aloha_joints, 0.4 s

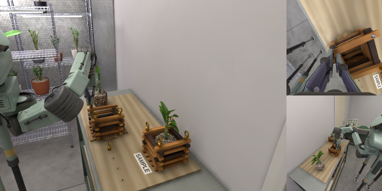R joints 62 115 -57 123 130 -101 10, 530 60 988, 0 -1 -100, 89 -45 0, 5. Torso joints 557. Base. Camera 396 -921 1454, 37 84 -41, 92 -39 2
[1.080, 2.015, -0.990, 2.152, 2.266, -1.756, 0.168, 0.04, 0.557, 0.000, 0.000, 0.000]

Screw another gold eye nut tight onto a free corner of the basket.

[1.085, 2.028, -0.999, 2.145, 2.274, -1.744, 1.096, 0.00, 0.555, 0.000, 0.000, 0.000]
